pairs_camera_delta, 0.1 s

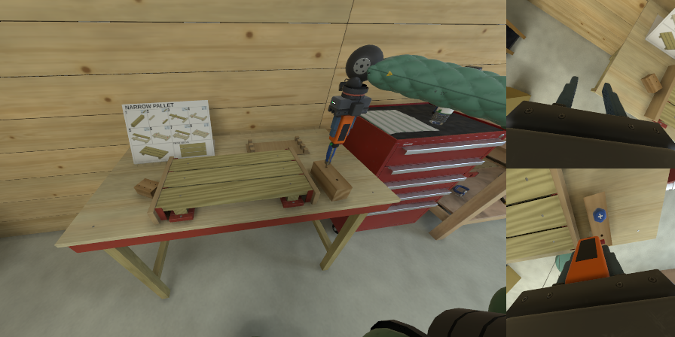R 307 -128 599, 0 78 63, 98 -12 15, 42. L -721 34 349, -26 35 90, 88 -30 37, 46. Base. Head -9 39. Camera 551, 0 -77 -63

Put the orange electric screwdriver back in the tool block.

R: position x=+30 y=+21 z=-11 rotation rx=-0.2 ry=+0.1 rz=-0.1 grip=-10 | L: position x=+0 y=+0 z=+1 | base forward=+0 left=+0 turn_left=+0.0
